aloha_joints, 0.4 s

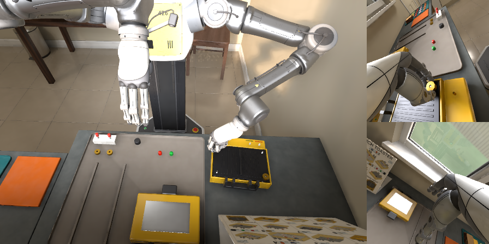R joints 106 40 -67 98 -104 94 -100, 562 37 442, 0 0 -100, 100 0 0, 104, tips 9 -10 133, 25 112 135, 7 113 135, -11 113 131. L joints 31 82 -62 133 70 -34 -12, 441 271 67, 0 0 -100, -35 94 0, 17, tips 15 -31 134, 26 -67 136, 6 -63 135, -10 -45 64. Torso joints 723. Base. Camera 949 151 836, -64 -3 -77, -4 100 0
[0.533, 1.427, -1.081, 2.328, 1.223, -0.591, -0.213, 0.17, 0.015, -0.031, 0.134, 0.026, -0.067, 0.136, 0.006, -0.063, 0.135, -0.010, -0.045, 0.064, 1.857, 0.690, -1.162, 1.706, -1.814, 1.636, -1.748, 1.00, 0.009, -0.010, 0.133, 0.025, 0.112, 0.135, 0.007, 0.113, 0.135, -0.011, 0.113, 0.131, 0.723, 0.000, 0.000, 0.000]

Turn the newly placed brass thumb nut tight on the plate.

[0.268, 1.365, -0.862, 2.399, 0.769, -0.711, 0.356, 0.20, 0.015, -0.029, 0.134, 0.025, -0.067, 0.135, 0.006, -0.065, 0.136, -0.010, -0.045, 0.064, 1.858, 0.691, -1.161, 1.707, -1.812, 1.637, -1.747, 1.00, 0.009, -0.010, 0.133, 0.025, 0.112, 0.135, 0.007, 0.113, 0.135, -0.011, 0.113, 0.131, 0.723, 0.000, 0.000, 0.001]
